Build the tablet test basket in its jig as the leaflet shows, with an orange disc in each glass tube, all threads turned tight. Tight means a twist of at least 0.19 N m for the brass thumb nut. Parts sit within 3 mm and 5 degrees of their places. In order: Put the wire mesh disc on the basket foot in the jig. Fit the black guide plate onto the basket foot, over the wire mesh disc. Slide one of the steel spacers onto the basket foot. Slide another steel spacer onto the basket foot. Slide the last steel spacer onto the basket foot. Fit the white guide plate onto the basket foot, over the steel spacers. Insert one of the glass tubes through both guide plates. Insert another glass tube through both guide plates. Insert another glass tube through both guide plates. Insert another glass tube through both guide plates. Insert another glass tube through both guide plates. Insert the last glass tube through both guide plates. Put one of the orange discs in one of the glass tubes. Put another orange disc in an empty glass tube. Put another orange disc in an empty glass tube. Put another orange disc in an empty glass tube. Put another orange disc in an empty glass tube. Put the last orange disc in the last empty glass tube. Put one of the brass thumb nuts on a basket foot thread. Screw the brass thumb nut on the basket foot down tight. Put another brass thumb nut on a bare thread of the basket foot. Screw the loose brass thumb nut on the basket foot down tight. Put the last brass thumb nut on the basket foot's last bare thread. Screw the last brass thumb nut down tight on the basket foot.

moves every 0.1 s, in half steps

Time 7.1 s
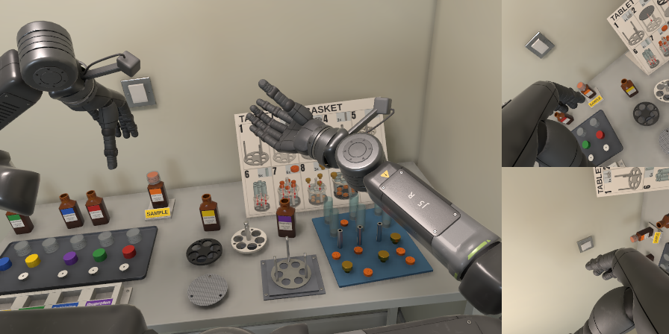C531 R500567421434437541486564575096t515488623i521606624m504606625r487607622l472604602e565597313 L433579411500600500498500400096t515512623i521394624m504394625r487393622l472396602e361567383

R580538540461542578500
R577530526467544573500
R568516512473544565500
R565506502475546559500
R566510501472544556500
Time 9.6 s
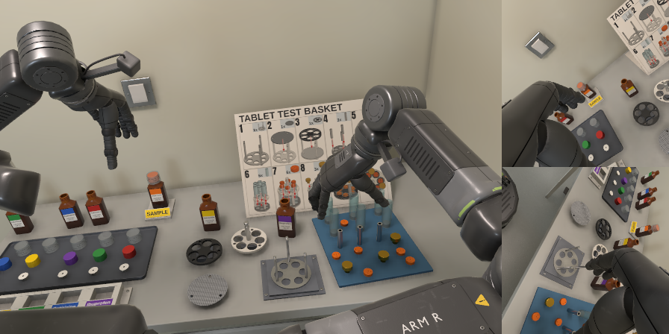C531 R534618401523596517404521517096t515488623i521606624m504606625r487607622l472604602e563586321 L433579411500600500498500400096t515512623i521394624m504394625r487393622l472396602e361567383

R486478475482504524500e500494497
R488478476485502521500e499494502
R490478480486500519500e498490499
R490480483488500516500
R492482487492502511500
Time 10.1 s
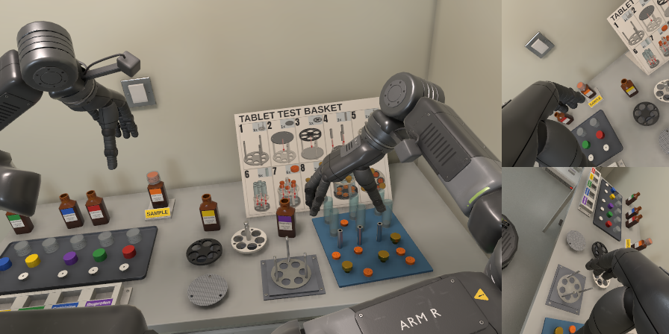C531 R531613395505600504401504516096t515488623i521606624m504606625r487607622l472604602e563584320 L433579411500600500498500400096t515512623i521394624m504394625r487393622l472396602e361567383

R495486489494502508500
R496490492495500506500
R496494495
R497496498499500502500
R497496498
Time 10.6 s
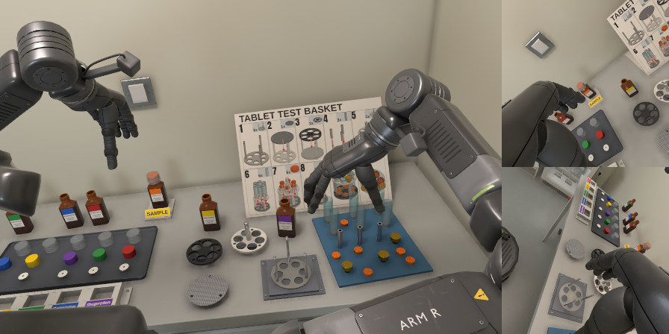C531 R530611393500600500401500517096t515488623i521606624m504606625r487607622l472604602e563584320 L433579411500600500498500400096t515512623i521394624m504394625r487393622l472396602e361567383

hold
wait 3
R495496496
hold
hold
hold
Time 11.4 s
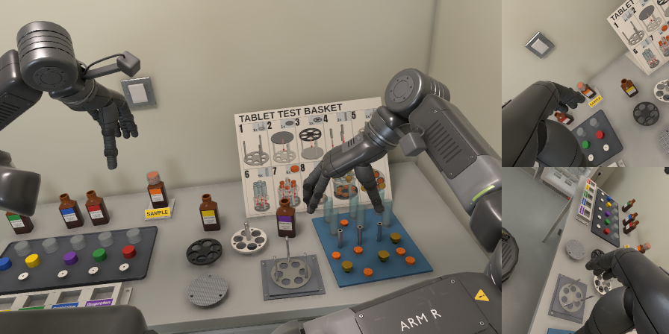C531 R530611393500600500401500517096t515488623i521606624m504606625r487607622l472604602e563584320 L433579411500600500498500400096t515512623i521394624m504394625r487393622l472396602e361567383

R468504507
R435512515
R408520522e490478527
R395524526e487472532
R393528526e482472542
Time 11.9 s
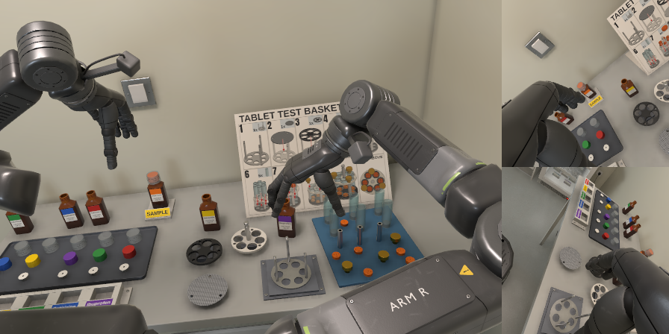C531 R511615398500600500401500517096t515488623i521606624m504606625r487607622l472604602e561580326 L433579411500600500498500400096t515512623i521394624m504394625r487393622l472396602e361567383

R391532525e478476551
R391536525e475478556
R393538526e471476558
R395542526e464478563
R396546524e461482565
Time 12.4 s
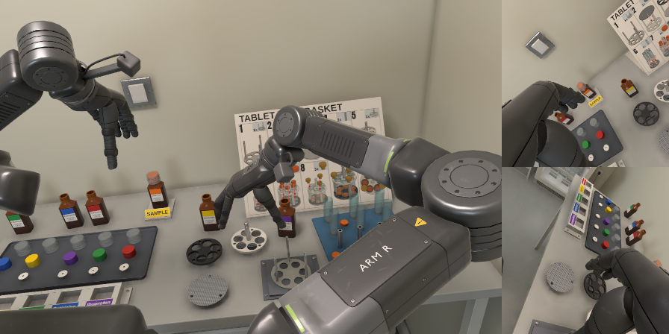C531 R484626405500600499401500517096t515488623i521606624m504606625r487607622l472604602e553573340 L433579411500600500498500400096t515512623i521394624m504394625r487393622l472396602e362567383

R399552524e455488569 L497498498
R402556523e453494569
R408566522e450504570
R413574521e448512569
R426584518e449522564
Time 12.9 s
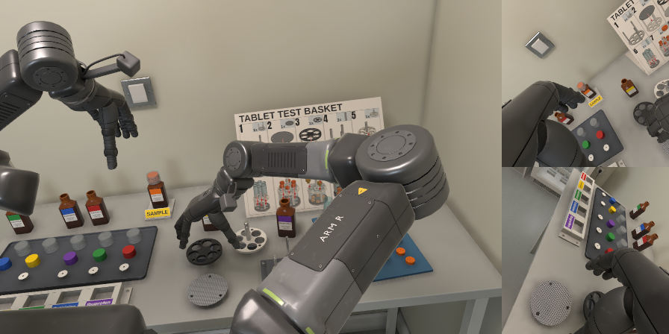C531 R460643411500600499401500517096t515488623i521606624m504606625r487607622l472604602e541573359 L433579411500600500498500400096t515512623i521394624m504394625r487393622l472396602e362567383

R441588514e456528554
R460586508e467536543
R478568504e480532528
R493540500e489520515
R498514499
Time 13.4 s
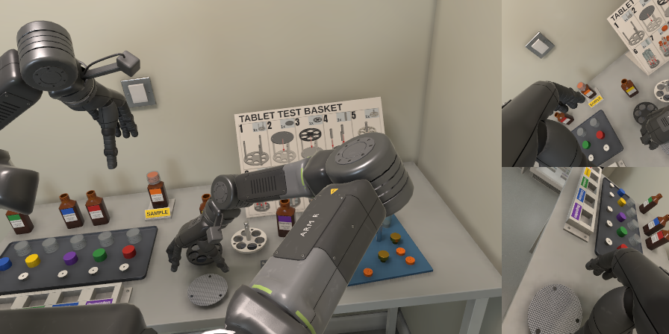C531 R453660413500600500401500517096t515488623i521606624m504606625r487607622l472604602e533579368 L433579411500600500498500400096t515512623i521394624m504394625r487393622l472396602e362567383

hold
hold
hold
R504520498
R509542494
R510552493500498500500
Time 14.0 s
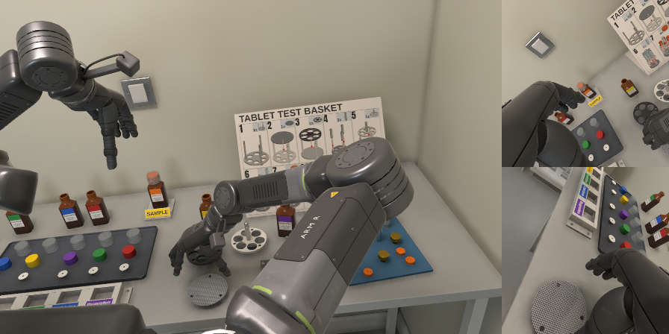C531 R454664413500600500401500517096t515488623i521606624m504606625r487607622l472604602e533582368 L433579411500600500498500400096t515512623i521394624m504394625r487393622l472396602e362567383

R509548494
R505544496
R501538496e495516506
R497522498
hold
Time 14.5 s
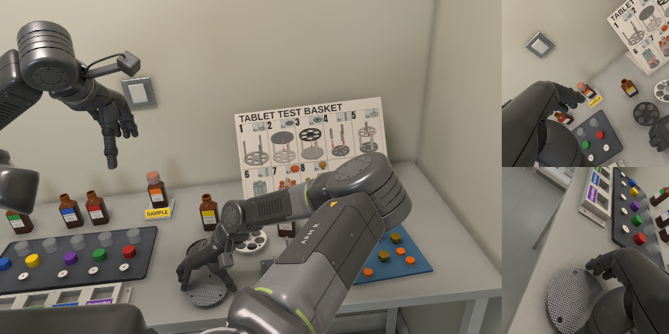C531 R456675412500600500401500516096t515488623i521606624m504606625r487607622l472604602e533588370 L433579411500600500498500400096t515512623i521394624m504394625r487393622l472396602e362567383

hold
hold
Rt500502501i500498501m500497500r500497500l500498501
Rt500505501i500495501m500495500r500495500l500497502
Rt500504501m500495500r500495500
Rt500506501i500494501m500495500r500495500
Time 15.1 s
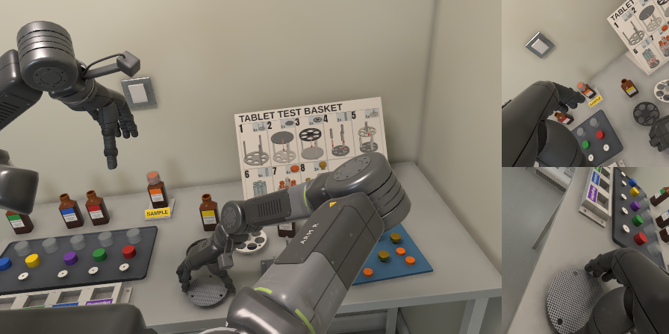C531 R456675412500600500401500516095t515492624i521601625m504602625r488602622l472602604e533588370 L433579411500600500498500400096t515512623i521394624m504394625r487393622l472396602e362567383

Rt500505500i500495500m500495500r500495500l500497502
Rt500503501i500499500m500499500l500496502
Rt500507502i500497501r500496500l500495502
Rt500512502i500495501m500499500
R498494499t500513502
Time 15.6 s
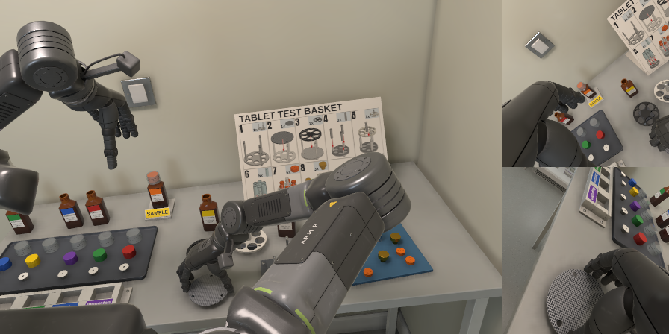C531 R456675412500600500401500516090t515495625i521599626m504600625r488596622l472596606e533588370 L433579411500600500498500400096t515512623i521394624m504394625r487393622l472396602e362567383

R498476499i500493501m500497500
R503452500t500510501r500499500l500499501
R514426501t500505500r500501500l500502500
R529408504500498500500t500504499i500498500m500498500r500502500e529462467
R551408505t500491498i500504499m500499500e534466460
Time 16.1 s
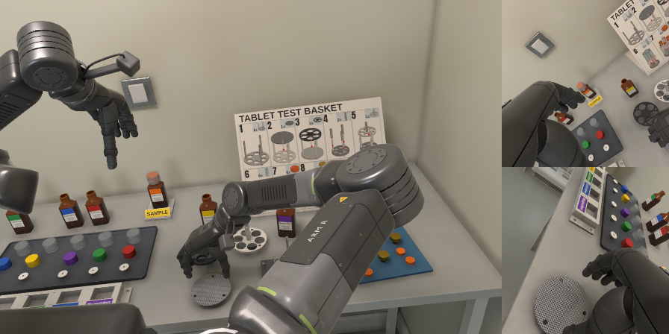C531 R459661413500600500401500515072t515508626i521592626m504597625r488596622l472596606e537582365 L433579411500600500498500400096t515512623i521394624m504394625r487393622l472396602e362567383

R569416507500496500500i500504499r500501500
R560444506500496500500
R530476502
hold
hold
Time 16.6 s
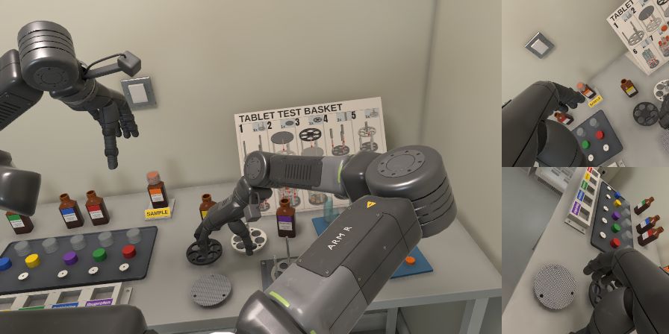C531 R470650414499600500401499513083t515498624i521596626m504596625r488597622l472596607e543580358 L433579411500600500498500400096t515512623i521394624m504394625r487393622l472396602e362567383

hold
hold
hold
R478510496t500495500i500504500m500505500r500504500l500504498
R456524493500498500500t500490499i500507500m500510500r500508500l500508496
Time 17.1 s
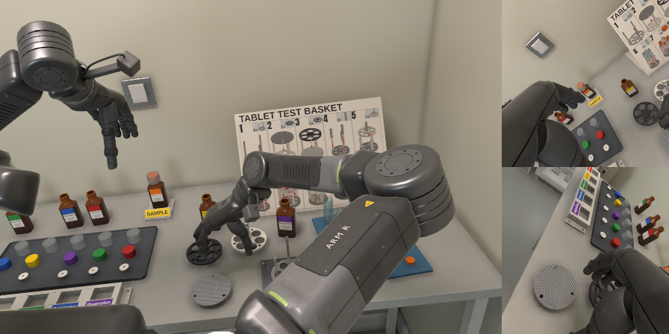C531 R469650414500600500401500513085t515497624i521597626m504597625r488598622l472596606e543580359 L433579411500600500498500400096t515512623i521394624m504394625r487393622l472396602e362567383

R438542490500496500500i500507499
R440552491i500505499r500506500
R456554493501498498500i500503499m500502500e469516532
R475548494e479514522
R490528497e490508510
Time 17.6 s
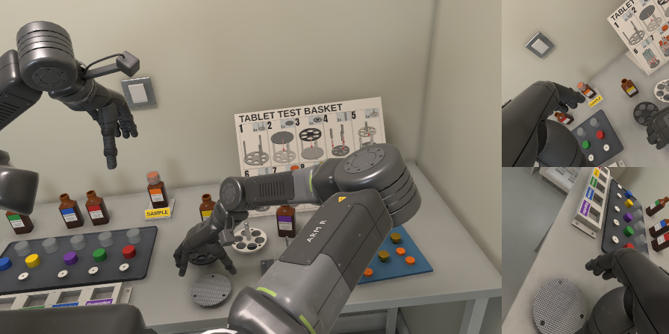C531 R457663413500600500401500511096t515488623i521604625m504606625r487607622l472604602e535583367 L432579411500600500498500400096t515512623i521394624m504394625r487393622l472396602e362567383

R497510498
hold
hold
hold
R497522498
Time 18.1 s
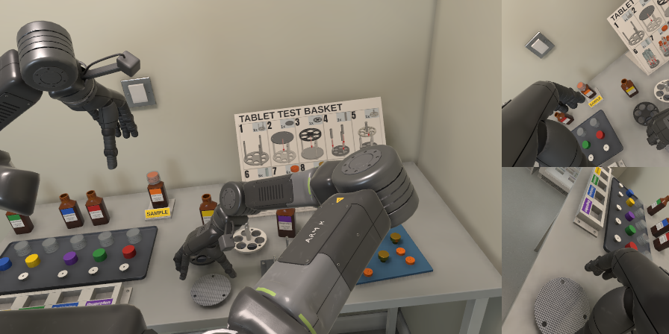C531 R457665412500600500401500511096t515488623i521603625m504606625r487607622l472604602e535584368 L433579411500600500498500400096t515512623i521394624m504394625r487393622l472396602e362567383

R498546499
R498554499
R498546499
R498526499
hold
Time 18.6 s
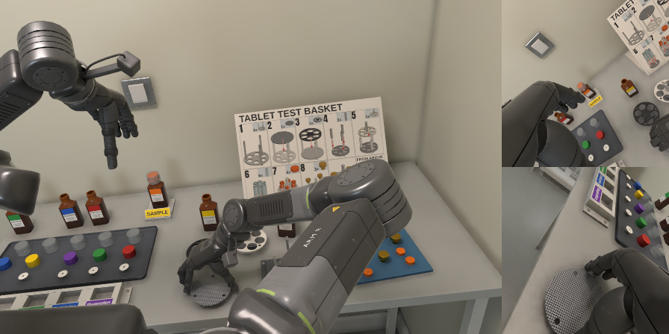C531 R457676413500600500401500511096t515488623i521603625m504606625r487607622l472604602e534591370 L433579411500600500498500400096t515512623i521394624m504394625r487393622l472396602e362567383

hold
hold
hold
Rt500504501i500496500m500495500r500495500l500497502
Ri500496500
Rt500506501m500495500l500497502
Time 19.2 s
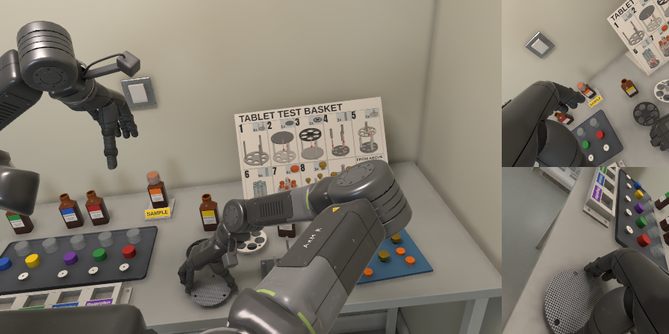C531 R457676413500600500401500511095t515490624i521598626m504603625r488603622l472602604e534591370 L433579411500600500498500400096t515512623i521394624m504394625r487393622l472396602e362567383

Rt500502501i500505499m500495500r500496500l500497502 L497498498
Ri500506498m500495500r500496500l500496502
Rt500506501i500504499m500500501r500496500
Rt500510502i500499500m500501500
Rt500514502i500497501m500499500
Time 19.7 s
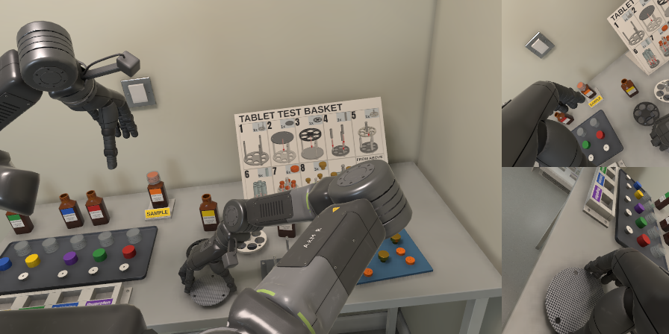C531 R457676413500600500401500511091t515494625i521602626m504600626r488598622l472597606e534591370 L433579411500600500498500400096t515512623i521394624m504394625r487393622l472396602e362567383

R498486499t500511502i500494502e497486500
R498464499i500492502m500495500r500499500
R506436499t500509501
R518418498500498500500i499493502
R538406505e533468465
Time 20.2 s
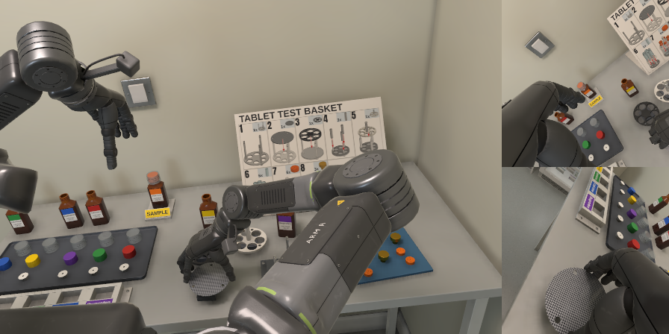C531 R459665413500600500401500511089t515496625i521601626m504599625r488597622l472597606e536585367 L432579411500600500498500400096t515512623i521394624m504394625r487393622l472396602e361567383

R557412506500496500500e536474460
R575424509500496500500e539484456
R588440511498494499500e536496460
R597458513498494499500e532500462
R603472515500494500500e528508468
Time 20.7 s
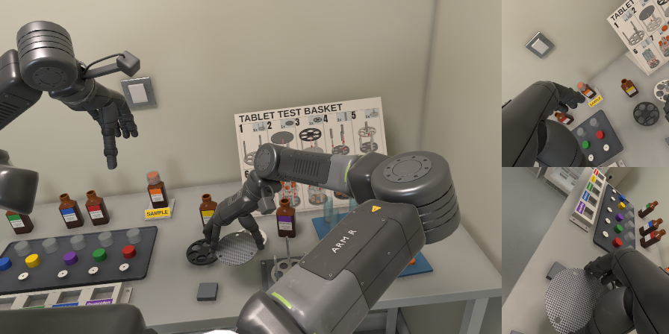C531 R478647416500600500400500507089t515495625i521600626m504599625r488597622l472597606e546581356 L433579411500600500498500400096t515512623i521394624m504394625r487393622l472396602e361567383

R603484515500494500500e523514475
R601496514498494499500e518514478
R586510510498494499500e512516487
R566522508e506516495
R536520504501498498500
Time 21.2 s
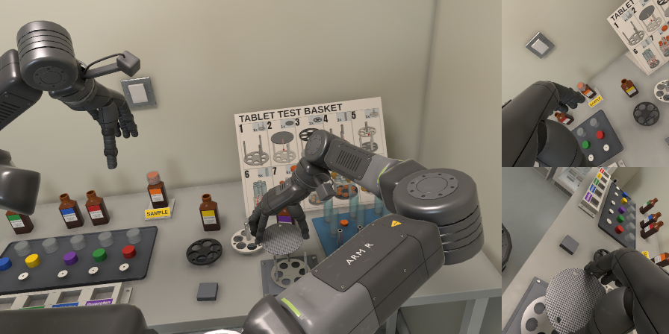C531 R502648419499600500400499502089t515495625i521600626m504599625r488597622l472597606e550585351 L433579411500600500498500400096t515512623i521394624m504394625r487393622l472396602e361567383

R514512501
hold
hold
hold
R496510502490500500500
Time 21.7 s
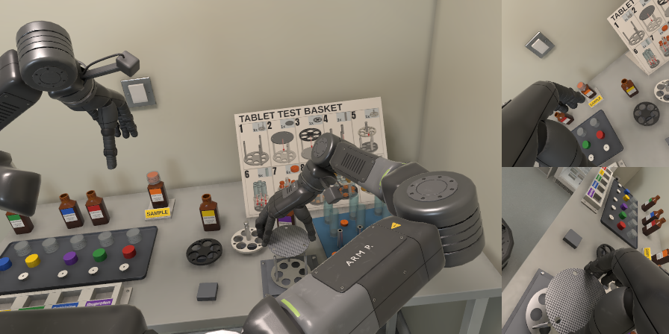C531 R504650420500600500400500501089t515495625i521600626m504599625r488597622l472597606e550586351 L433579411500600500498500400096t515512623i521394624m504394625r487393622l472396602e361567383

R496520505484498501500
R497526508484498501500
R496524505488500499500
R497514500
hold
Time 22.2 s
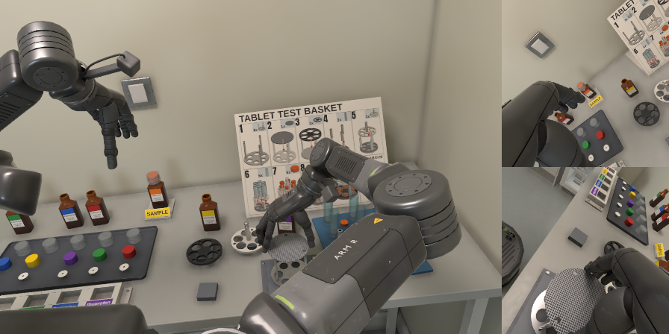C531 R504656421500599489400500501089t515495625i521600626m504599625r488597622l472597606e546589357 L433579411500600500498500400096t515512623i521394624m504394625r487393622l472396602e361567383

R500496497500500500500
hold
hold
R498502499
R498508499
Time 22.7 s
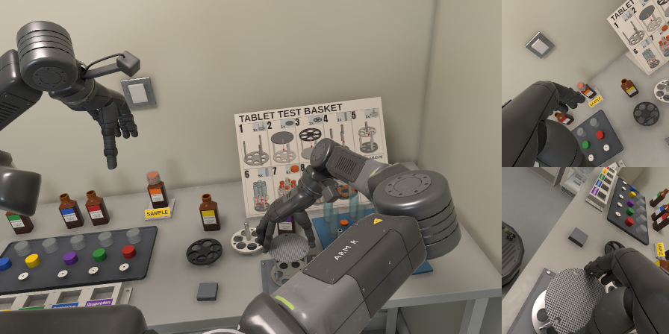C531 R504656421500599489400500501089t515495625i521600626m504599625r488597622l472597606e546589357 L433579411500600500498500400096t515512623i521394624m504394625r487393622l472396602e361567383

R498510499
R498510499
R498510499
R498510499
hold
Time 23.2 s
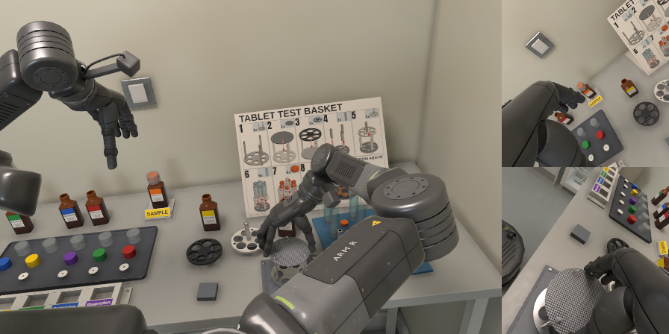C531 R504659421500599489400500501089t515495625i521600626m504599625r488597622l472597606e546591358 L433579411500600500498500400096t515512623i521394624m504394625r487393622l472396602e361567383

R498500496
hold
hold
R498496499
R498504499
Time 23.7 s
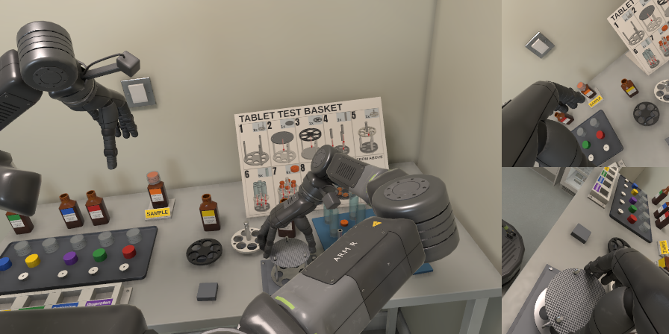C531 R504660421500599489400500501089t515495625i521600626m504599625r488597622l472597606e546591358 L433579411500600500498500400096t515512623i521394624m504394625r487393622l472396602e361567383

R498520499
R498532499
R498534499502500501500
R498534499
R500534497
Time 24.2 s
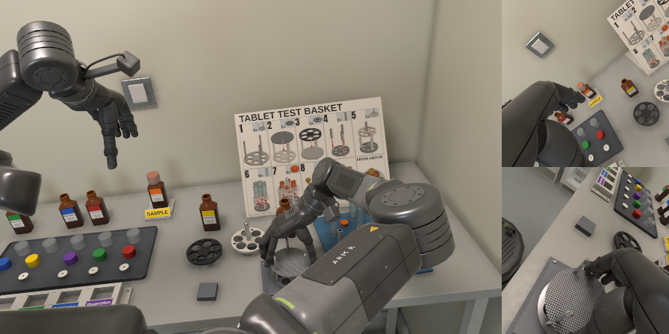C531 R504668421499599490400499501089t515495625i521600626m504599625r488597622l472597606e545595359 L433579411500600500498500400096t515512623i521394624m504394625r487393622l472396602e361567383

R498534496500500500500
R497532498
R497526498e496526505
R498512499
hold
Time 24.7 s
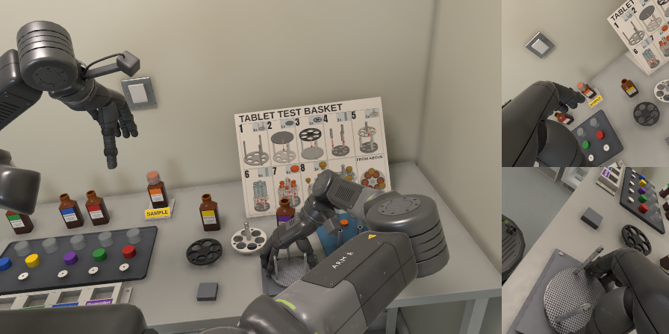C531 R504675421499599489400499501089t515495625i521600626m504599625r488597622l472597606e545600360 L433579411500600500498500400096t515512623i521394624m504394625r487393622l472396602e361567383

hold
hold
Rt500504501i500497501m500498501
Rt500501500i500501500m501500500
Rt500499500m500501500r500501500l500501500
Rt500499500i500502499m500502499r500502500l500502499
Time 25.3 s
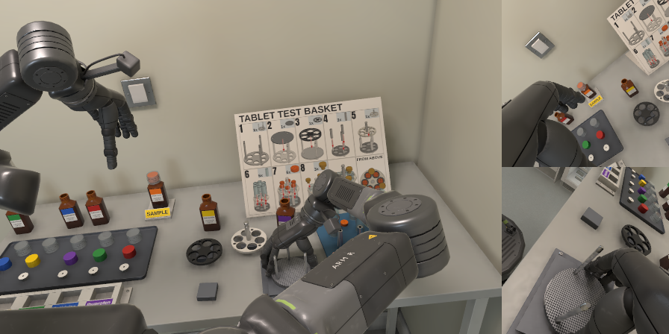C531 R504675421499599490400499501091t515494624i521601626m504600625r488597622l472597606e545600359 L433579411500600500498500400096t515512623i521394624m504394625r487393622l472396602e361567383

Rt500498500m500503500r500503500l500502499
Rt500498500m500503500r500504500l500503498
Rt500495499i500504499m500506500r500507500l500506497
Ri500506498m500504500r500507500l500506497
Ri500507498m500503500
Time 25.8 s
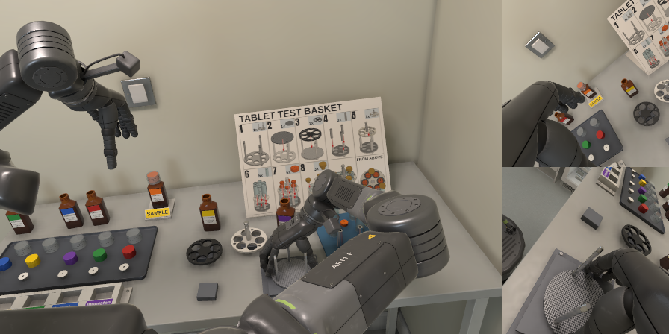C531 R504675421499599490400499501096t515489623i521602625m504606625r488605622l472602604e545600359 L433579411500600500498500400096t515512623i521394624m504394625r487393622l472396602e361567383

Ri500504499
hold
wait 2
Ri500501500l500501500
hold
hold
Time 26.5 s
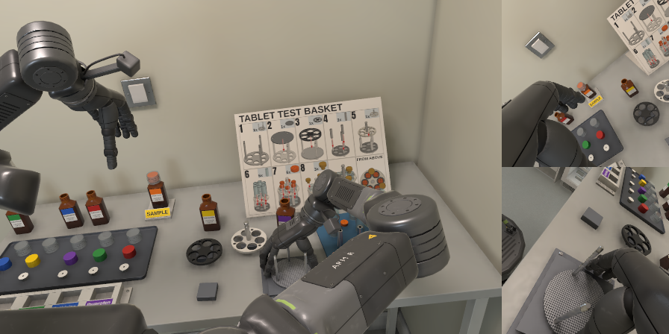C531 R504675421499599490400499501096t515488623i521605624m504606625r488607622l472603603e545600359 L433579411500600500498500400096t515512623i521394624m504394625r487393622l472396602e361567383

hold
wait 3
R498482499
R498456499
R498434499
R498426496
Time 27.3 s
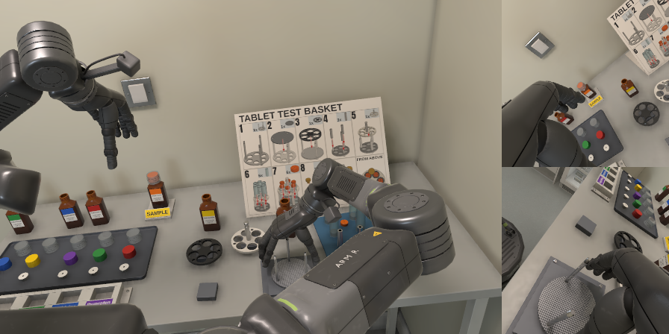C531 R504666421499599490400499501096t515488623i521606624m504606625r488607622l472603603e546597358 L433579411500600500498500400096t515512623i521394624m504394625r487393622l472396602e361567383

R497428498e505468494
R498432499e502472497
R498448499e502478494
hold
R500492497
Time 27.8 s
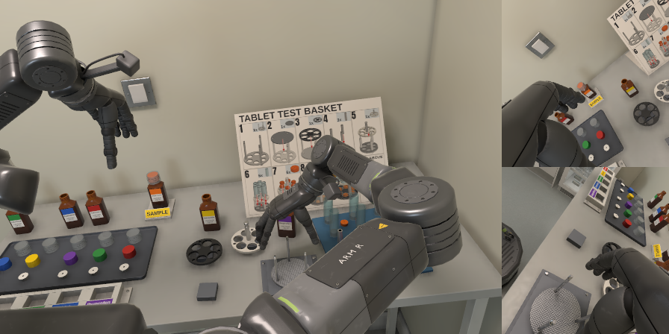C531 R504654421499599490400499501096t515488623i521606624m504606625r488607622l472603603e547591356 L433579411500600500498500400096t515512623i521394624m504394625r487393622l472396602e361567383

hold
hold
R497496498
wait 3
R498498499
hold
hold
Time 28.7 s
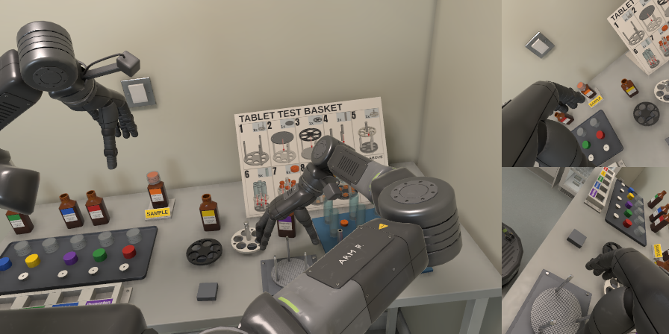C531 R504654421499599489400499501096t515488623i521606624m504606625r488607622l472603603e547591356 L433579411500600500498500400096t515512623i521394624m504394625r487393622l472396602e361567383

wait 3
R492480501
R481466506500496500500
R454464516503490500500
R427478526504486501500
R405488536506482499500e442494560
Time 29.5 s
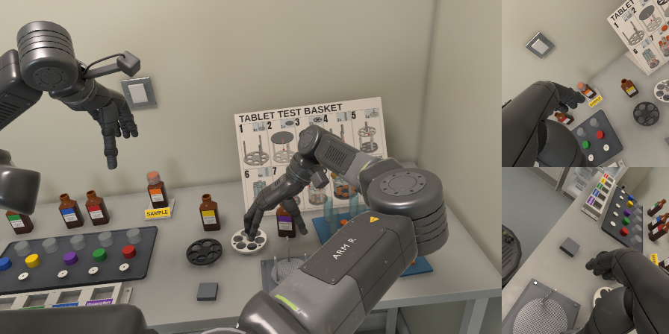C531 R496648424499600491400499495096t515488623i521606624m504606625r488607622l472603603e543590361 L433579411500600500498500400096t515512623i521394624m504394625r487393622l472396602e361567383

R398498540506480499500e430494563
R394506542507478500500e421502566
R396512541507478500500e414516564
R398520540507478500500e408522559
R398522540506480502500e399524555
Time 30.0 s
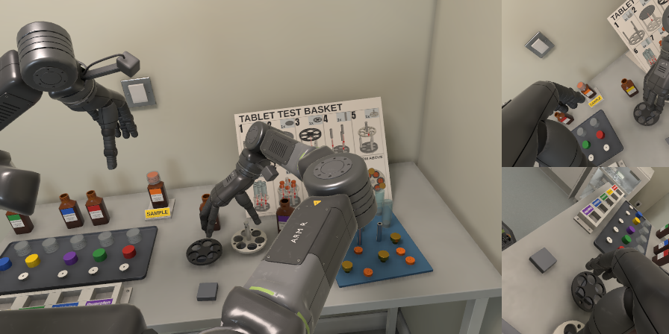C531 R470651436501600496403500476096t515488623i521606624m504606625r488607622l472603603e522591377 L433579411500600500498500400096t515512623i521394624m504394625r487393622l472396602e362567383

R403532539506480502500e392530548
R410542536507482500500
R430548526506486499500
R455546515503492500500
R481530506502496501500
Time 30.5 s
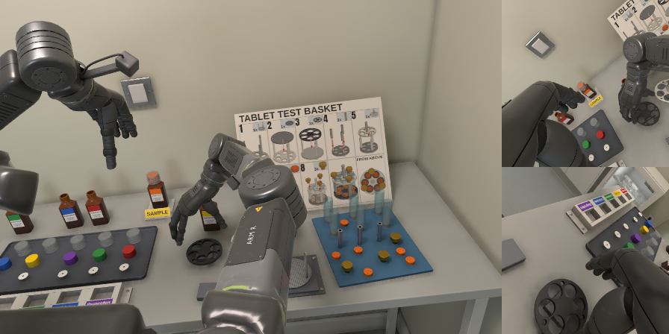C531 R450662444500600499407500463096t515488623i521606624m504606625r488607622l472603603e497600386 L432579411500600500498500400096t515512623i521394624m504394625r487393622l472396602e362567383

R494512501
hold
hold
hold
hold
hold
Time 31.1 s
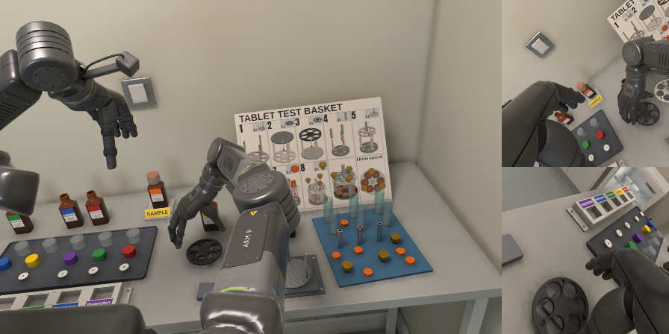C531 R449664444500600500407500462096t515488623i521606624m504606625r488607622l472603603e496602386 L432579411500600500498500400096t515512623i521394624m504394625r487393622l472396602e362567383

R502496497
hold
hold
hold
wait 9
R498522496
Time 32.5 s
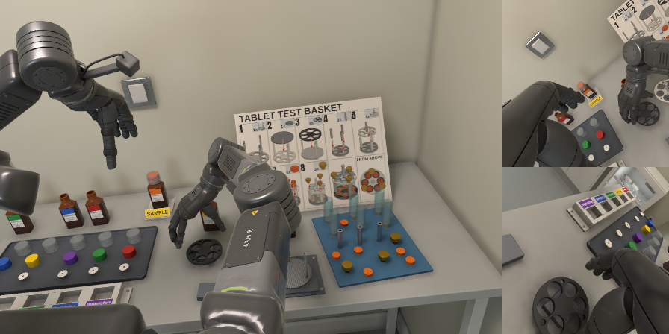C531 R450664444500600500407500462096t515488623i521606624m504606625r488607622l472603603e496602386 L432579411500600500498500400096t515512623i521394624m504394625r487393622l472396602e362567383

R499546494500498500500
R499558494
R500548497
R500526497
hold
